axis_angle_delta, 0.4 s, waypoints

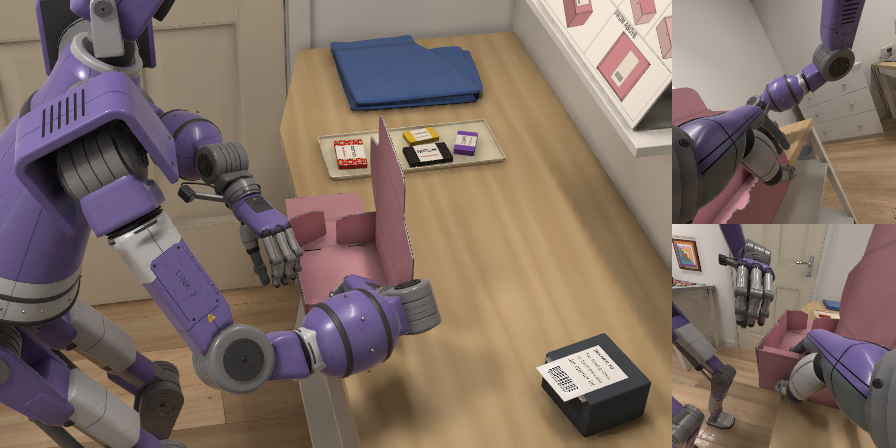R 388 -113 779, -47 18 -87, 7 98 17, 3, tips 15 39 123, 21 58 123, 3 57 124, -13 58 121. L 296 -55 842, 10 -52 -85, -46 73 -50, 26, tips 15 -27 124, 21 -67 125, 4 -67 125, -13 -68 122. Base. Camera 143 -1427 2023, 15 78 -61, 98 -18 0

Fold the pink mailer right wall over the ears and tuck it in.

right position: -0.1 -0.1 -0.3; rotation: -0.19 0.92 -0.35 1.0; gripper: 0.0; thumb: 0.5 3.3 -1.8; index: -0.1 -1.7 -0.8; middle: 0.2 -1.3 -0.6; ring: 0.1 -0.5 -0.2
left position: 0.7 -2.6 -2.8; rotation: -0.74 -0.14 0.65 2.0; gripper: 2.6; thumb: 0.0 0.0 0.0; ring: 0.0 0.0 0.0
base: 0.0 0.0 0.0
